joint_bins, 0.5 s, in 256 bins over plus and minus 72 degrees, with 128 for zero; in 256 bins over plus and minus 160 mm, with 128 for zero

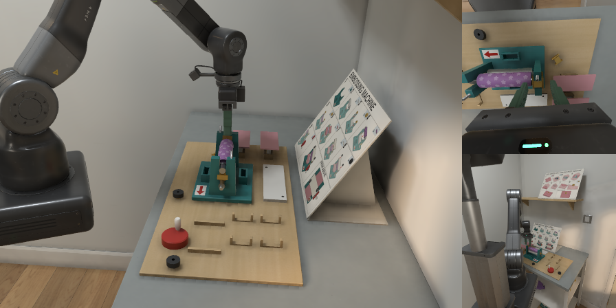R joints -17 42 90 -1 47 39, 549 75 139, 2 -1 -100, 36 93 0, 46. Torso joints 504. Base. Camera 153 -971 600, 33 84 -44, 94 -35 3

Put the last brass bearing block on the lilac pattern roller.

125 124 126 129 134 96 107 128 128 128 128
